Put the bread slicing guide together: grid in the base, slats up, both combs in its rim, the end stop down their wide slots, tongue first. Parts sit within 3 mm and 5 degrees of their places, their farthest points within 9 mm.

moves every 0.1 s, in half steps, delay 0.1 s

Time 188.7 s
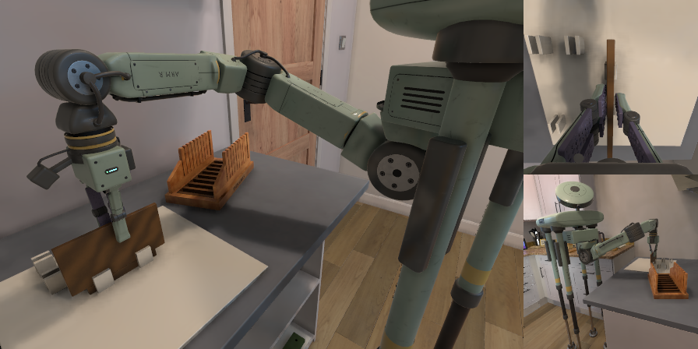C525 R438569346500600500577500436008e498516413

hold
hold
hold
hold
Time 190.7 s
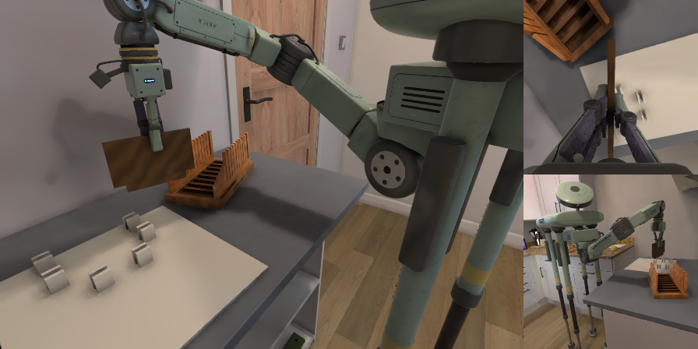C525 R447542385499600499553500415007e519508430

R527472599501536497500
R527476599499536498500
R529478598500536500500
R530480600503536501500
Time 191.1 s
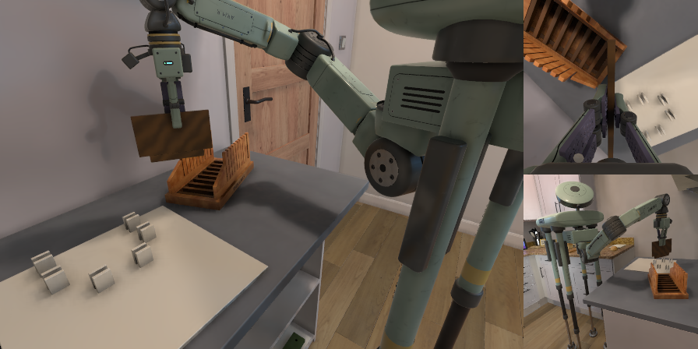C525 R453536406500600499528499404007e531506436

R531484598502536499500
R533488597502536499500
R534490601500536500500
R535494598500534500500
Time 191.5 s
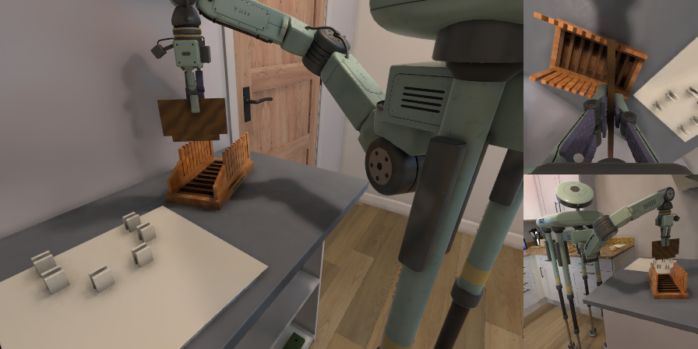C525 R460533428499600500501500400007e542505440

R536498600502534499500
R538504599502532499500
R537506593500526500500
R536510583502518499500
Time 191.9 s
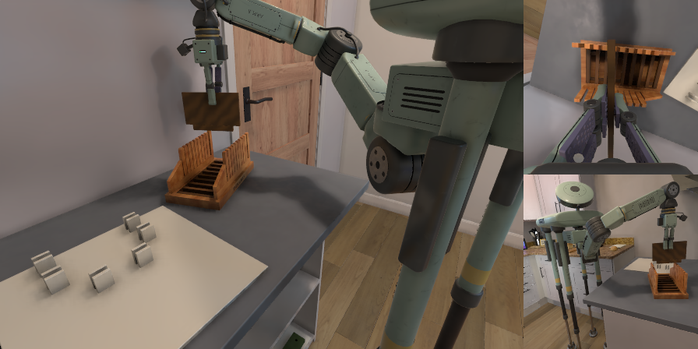C525 R468533449499600500476500403007e551505443

R530514568502508499500
R520518544
R512516523
R503510507
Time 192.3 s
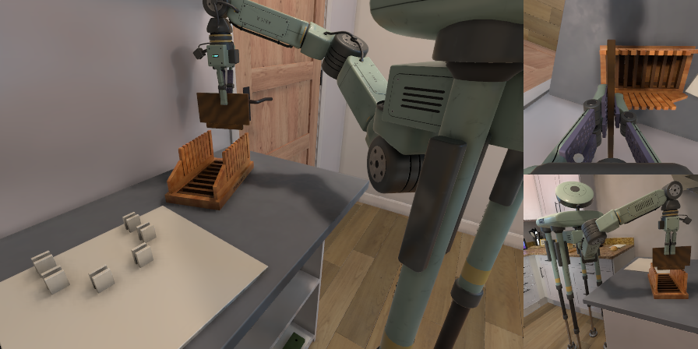C525 R473536462500600500471500404007e556508445

hold
hold
hold
R504506499
R505514496
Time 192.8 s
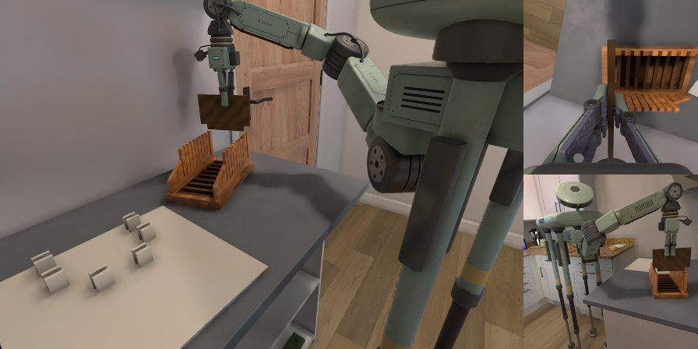C525 R474537463500600501471500404007e556508446

R504520499
R500524500
R500530500
R501534502
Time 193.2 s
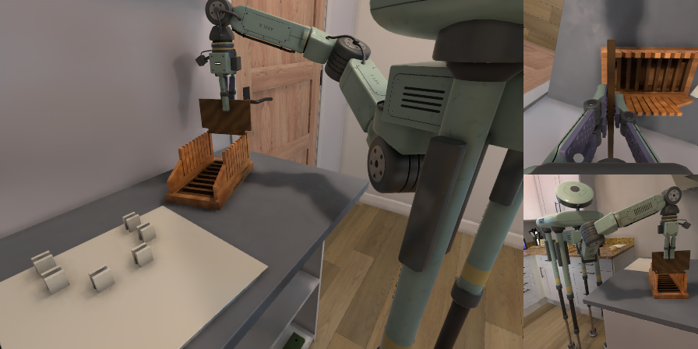C525 R474541462500600500471500404007e558510447

R501538502
R500542500
R500544500
R501542502
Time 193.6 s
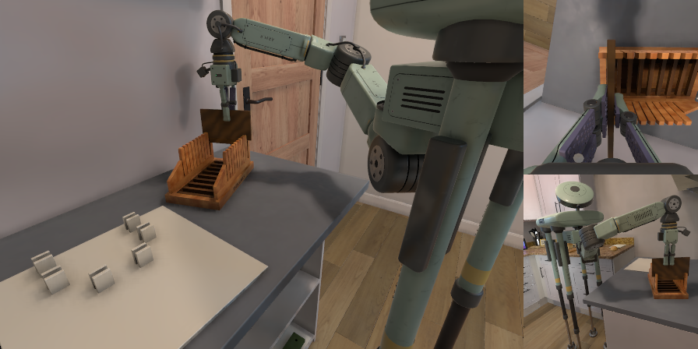C525 R474549462500600500471500404007e560514449

R501542502
R501542502
R500534500
R500524500
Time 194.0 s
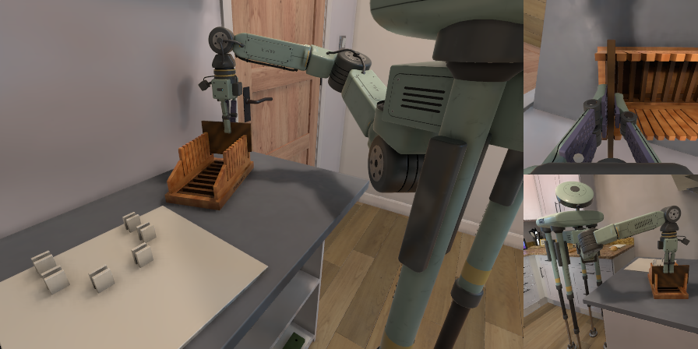C525 R474559462500600500471500404007e562518450

R500518500
R501516502
R501514502
R500512500
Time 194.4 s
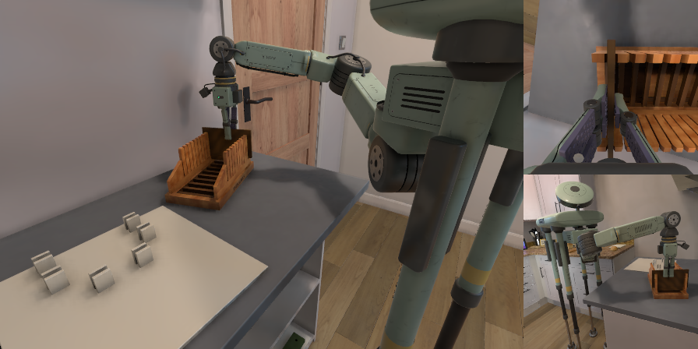C525 R474563462500600500471500404007e562520451

R500506500
hold
hold
R500500500
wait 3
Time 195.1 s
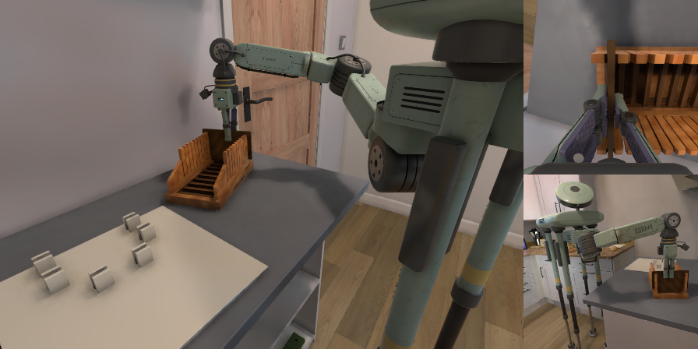C525 R474564462500600500471500404007e562521451

R500500500500500500500
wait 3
R500500500500500500523
hold
hold
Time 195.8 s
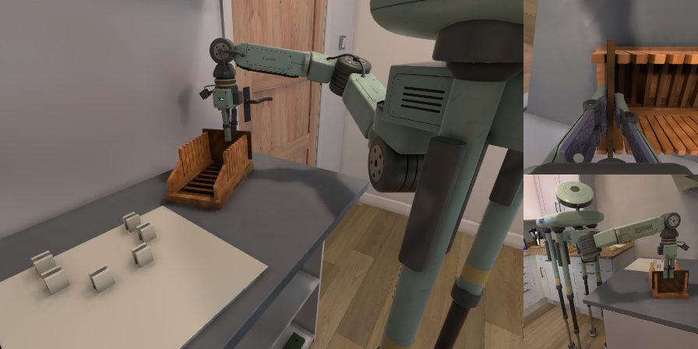C525 R474564462500600500471500404011e562521451

hold
hold
hold
R500498500500500500540
R500490500500500500540
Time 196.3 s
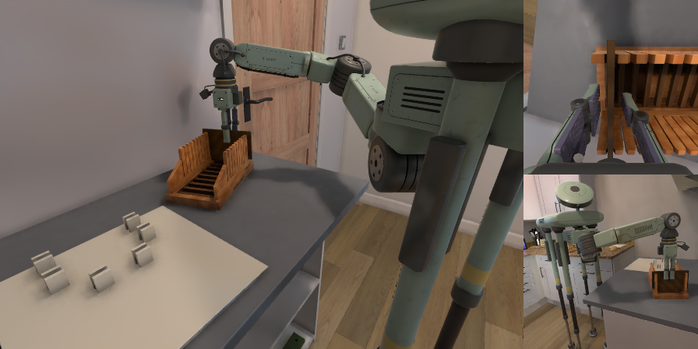C525 R474564462500600500471500404030e562521451

R500478500500500500540
R500458500500500500540
R500438500500500500540
R500432500500500500540
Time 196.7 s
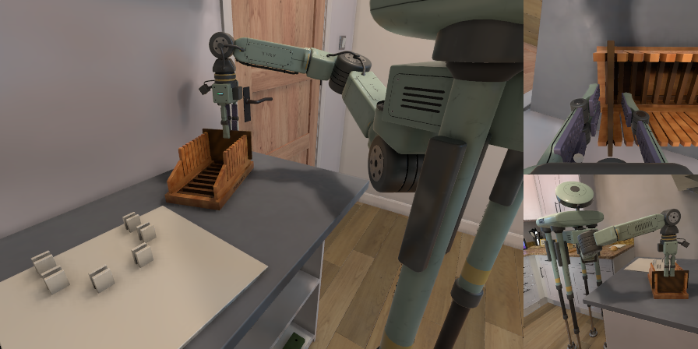C525 R474559462499600500471500404032e562518450

R500436500500500500540
R500452500500500500540
R500466500500500500540
R500486500500500500540
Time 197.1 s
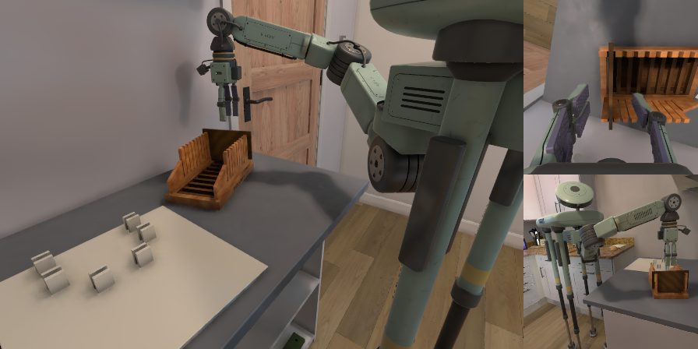C525 R474546462499600500471500404064e559512448

R500496500502500499540
R500500500502500499538
hold
hold
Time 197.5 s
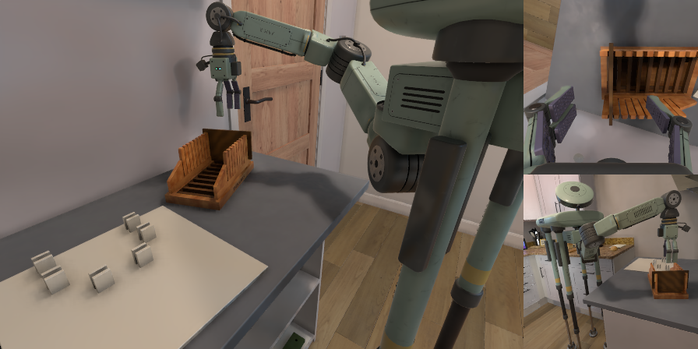C525 R474544462499600501471501404099e559511447

R500502500
hold
hold
hold
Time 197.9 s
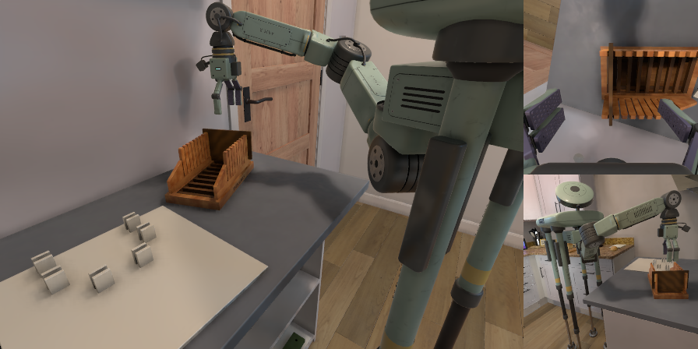C525 R474544462499600501471501404120e559511447

hold
hold
hold
hold
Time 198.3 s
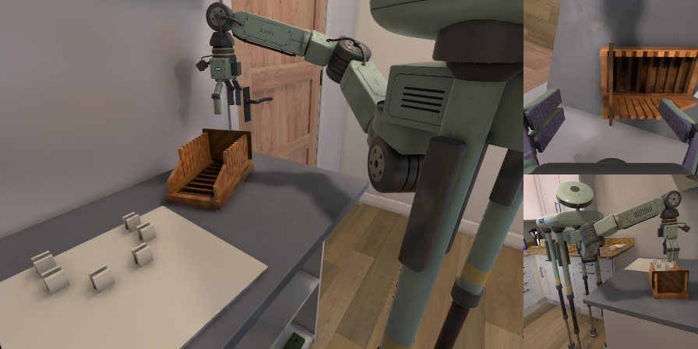C525 R474544462499600501471501404120e559511447

hold
hold
hold
hold
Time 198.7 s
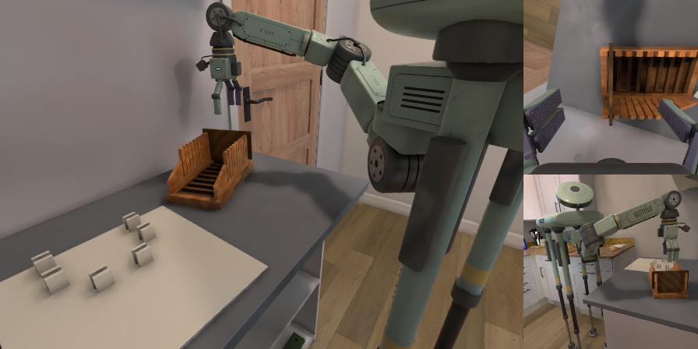C525 R474544462499600501471501404120e559511447

done
